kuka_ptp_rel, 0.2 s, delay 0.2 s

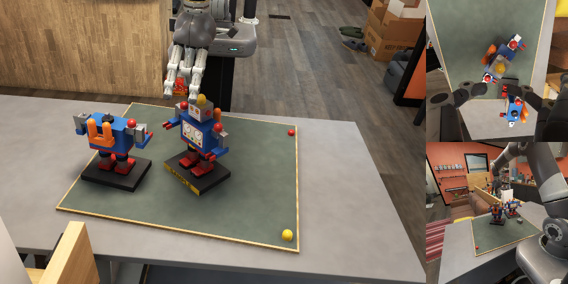R joints 4 28 2 78 -27 87 -15, 668 -21 326, 1 -1 -100, 98 -19 1, 36, tips 0 -31 157, 30 124 157, 0 28 160, -30 125 156. Torso joints 788. Base. Camera 1499 43 752, -80 -1 -60, -4 100 5

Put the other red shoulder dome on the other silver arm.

PTP_REL {A1 -3.03, A2 -2.00, A3 0.93, A4 6.74, A5 1.84, A6 -5.91, A7 6.36}
GRIP(36.4)
